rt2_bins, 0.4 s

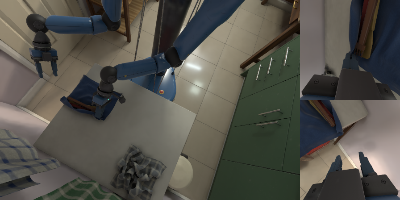R 518 -393 864, 65 20 -73, 73 -42 54, 50. L 576 -77 824, 71 0 -71, -71 0 -71, 3. Base. Camera 605 162 1521, -30 -6 -95, -45 89 8

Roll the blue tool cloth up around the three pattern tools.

0 128 128 128 128 128 128 119 127 147 128 128 128 128 255 128 110 128
